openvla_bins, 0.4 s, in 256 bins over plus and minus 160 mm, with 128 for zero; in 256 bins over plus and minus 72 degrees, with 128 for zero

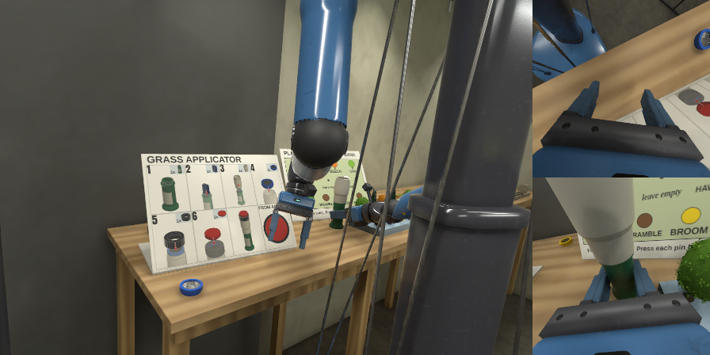R 267 136 1162, -61 13 78, 78 -6 62, 41. L 54 167 822, -24 95 -18, -97 -25 -4, 74. Base. Camera 372, 7 -98 -18

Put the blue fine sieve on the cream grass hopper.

128 128 128 128 128 128 85 49 106 101 117 102 139 202 128 128 128
